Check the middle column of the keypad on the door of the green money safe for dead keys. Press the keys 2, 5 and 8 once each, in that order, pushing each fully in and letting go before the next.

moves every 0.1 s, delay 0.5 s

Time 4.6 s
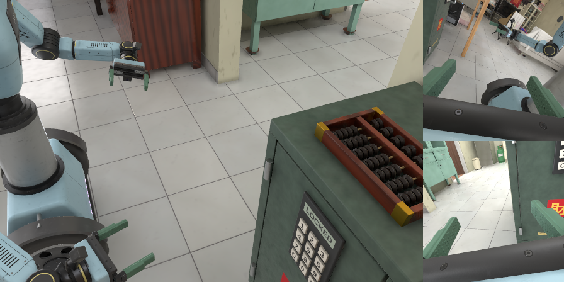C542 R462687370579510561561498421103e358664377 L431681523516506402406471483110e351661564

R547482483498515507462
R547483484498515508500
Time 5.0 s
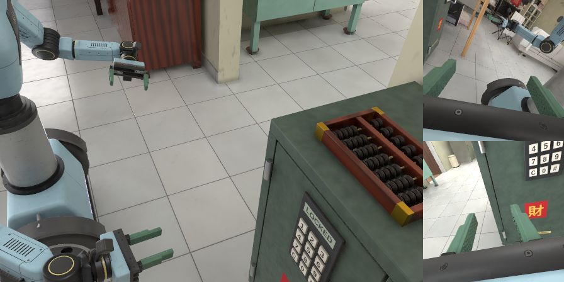C542 R480679363587520545546501411045e365663372 L431681523516507402406471483110e351661564

R548486487498515507500e549499506
R549488487498515508500e557508525
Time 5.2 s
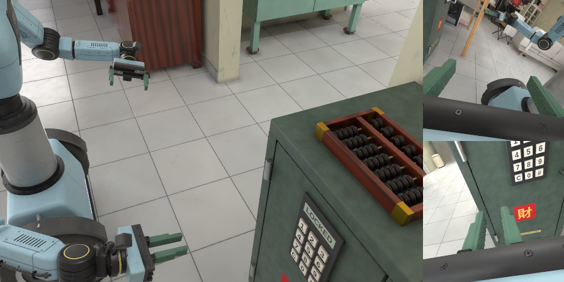C542 R490675359590525536536503407017e370661367 L431681523516507402406471483110e351661564

R549491489498515508500e564510540
R546493492498515507500e564504546
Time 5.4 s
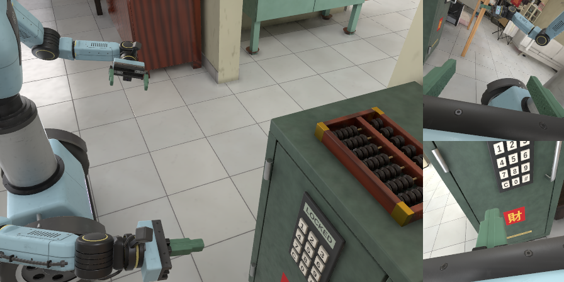C542 R501671356592531526526503403000e376657361 L431681523516507402406471482110e351661564

R542495496499513507500e560496546
R534498499499510506500e549491539
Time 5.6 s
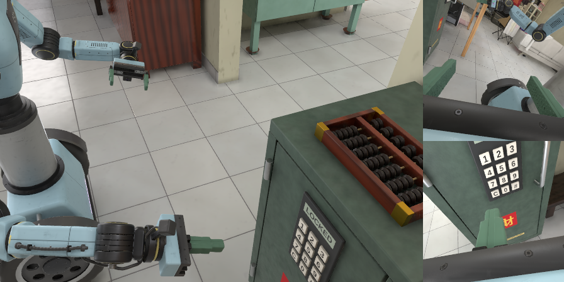C542 R511668353592536515515503401000e385655359 L431681523516507402406471482110e351661564

R525501501499508505500e536490529
R513502501e519494516
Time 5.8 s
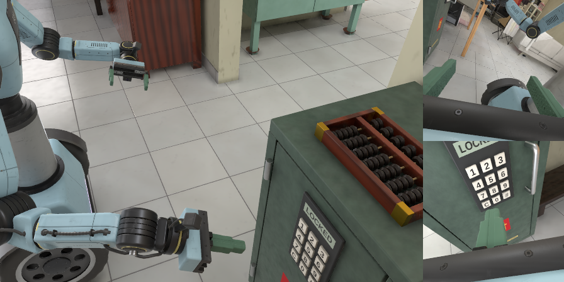C542 R522666350591541505505502400000e397656363 L431681523516507402406471483110e351661564

hold
R500501500
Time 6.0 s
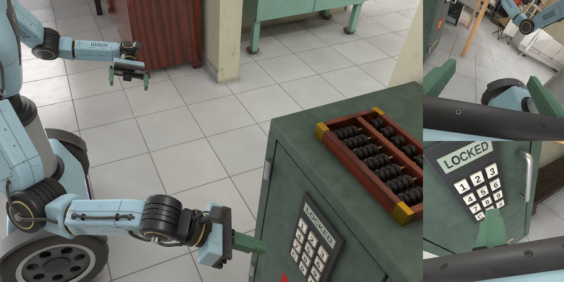C542 R531664349589545495494501400000e411657372 L431681523516507402406471482110e351661564

hold
hold
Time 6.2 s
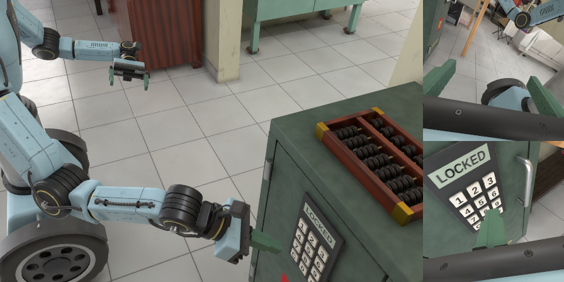C542 R538663349587548490488500401000e422655380 L431681523516507402406471482110e351661564

hold
hold
